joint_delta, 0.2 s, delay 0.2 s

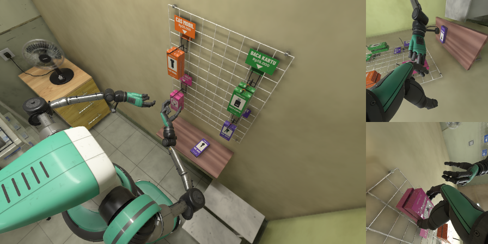R joints 48 20 -74 92 -87 -31 27, 555 111 283, 89 5 45, -7 100 2, 60, tips 15 7 125, 24 82 126, 7 82 125, -10 43 56, -22 42 51. L joints 102 93 -108 124 106 -18 -93, 488 271 265, 87 3 -50, -4 100 -1, 76, tips 15 -1 125, 23 -92 126, 6 -92 126, -10 -40 66, -21 -39 59. Torso joints 376. Base. Camera 101 -342 1131, 40 34 -85, 66 -75 1

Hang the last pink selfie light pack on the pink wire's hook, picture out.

R500500500500500500499507t500497500i500504500m500503500r500500500l501499501 L500500500500500500500501t500500500i500500500m500499500r500500499l500500500
